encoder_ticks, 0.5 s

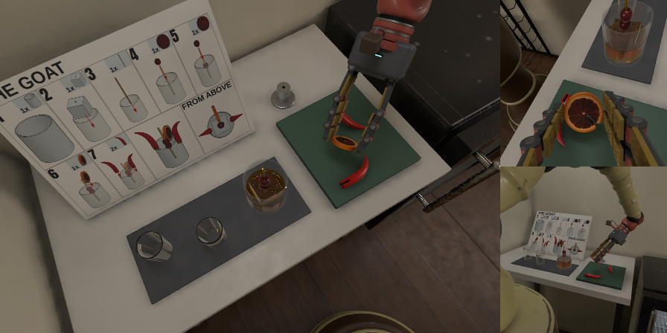R joints 4 45 25 58 22 88 39, 623 63 86, -52 42 -74, 74 66 -15, 50. Torso joints 258. Camera 366 274 610, 41 -3 -91, -21 -97 -7
2095,2557,2338,2706,2301,3051,2497,50,258

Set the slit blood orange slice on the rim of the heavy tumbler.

2104,2648,2300,2661,2455,3173,2647,47,258
